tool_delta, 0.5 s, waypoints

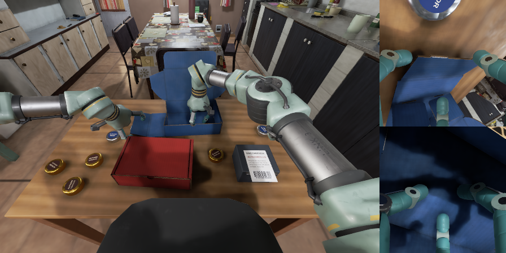R 38 501 536, 0 100 1, -100 0 -1, 43, tips 0 -29 147, 26 15 146, -26 15 147. L -249 464 476, 8 85 52, -84 -22 49, 85, tips 0 50 147, 44 -25 147, -44 -25 147. Base. Head 0 45. Camera 518, 0 71 71, 100 0 0

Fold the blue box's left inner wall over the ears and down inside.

R501500508500500500509t500496500i504503502m497503501 L472507517500500500506t500503500i502499500m497499500 B500500500
